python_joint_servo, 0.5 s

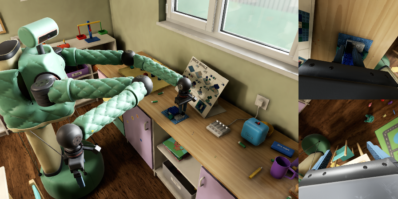R joints 95 13 78 124 80 97 43, 259 -764 958, 0 0 -100, 0 -100 0, 110. L joints 87 -8 -93 52 90 -86 -10, 890 -289 780, 0 0 -100, -94 -35 0, 27. Torso joints 508. Camera 420 -1374 1712, 18 79 -58, 97 -24 -3
right.servo_j([1.650, 0.223, 1.355, 2.157, 1.404, 1.696, 0.743])
right.gripper.move(0.110)
left.servo_j([1.526, -0.144, -1.627, 0.902, 1.564, -1.497, -0.168])
left.gripper.move(0.027)
torso.move(0.508)

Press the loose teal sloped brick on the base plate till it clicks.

left.servo_j([1.535, -0.096, -1.626, 0.898, 1.572, -1.500, -0.220])
